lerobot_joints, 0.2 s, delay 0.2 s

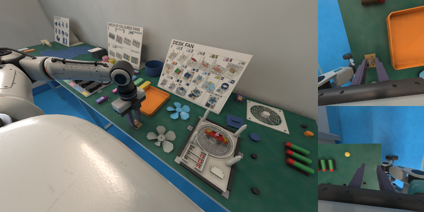R joints 127 81 -108 129 -74 100 -33, 316 -333 137, 0 0 -100, -99 14 0, 40. L joints 98 82 -103 134 87 -86 -38, 311 320 19, 0 0 -100, 100 -2 0, 28. Torso joints 275. Base. Head 37 46. Camera 135 48 445, 56 41 -72, 60 -80 0
{"right_j1.pos": 126.9, "right_j2.pos": 80.7, "right_j3.pos": -108.0, "right_j4.pos": 129.3, "right_j5.pos": -73.7, "right_j6.pos": 100.4, "right_j7.pos": -32.9, "right_grip.pos": 31, "left_j1.pos": 97.6, "left_j2.pos": 81.5, "left_j3.pos": -103.0, "left_j4.pos": 134.3, "left_j5.pos": 87.1, "left_j6.pos": -85.5, "left_j7.pos": -38.3, "left_grip.pos": 22, "t1.pos": 274.7, "forward.pos": 0.0, "left.pos": 0.0, "turn_left.pos": 0.0, "pan.pos": 36.5, "tilt.pos": 46.0}

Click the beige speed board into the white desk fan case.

{"right_j1.pos": 126.9, "right_j2.pos": 80.7, "right_j3.pos": -108.0, "right_j4.pos": 129.3, "right_j5.pos": -73.7, "right_j6.pos": 100.4, "right_j7.pos": -32.9, "right_grip.pos": 31, "left_j1.pos": 97.2, "left_j2.pos": 81.6, "left_j3.pos": -103.2, "left_j4.pos": 134.3, "left_j5.pos": 86.4, "left_j6.pos": -85.1, "left_j7.pos": -38.2, "left_grip.pos": 0, "t1.pos": 274.7, "forward.pos": 0.0, "left.pos": -0.1, "turn_left.pos": 0.0, "pan.pos": 36.5, "tilt.pos": 46.0}
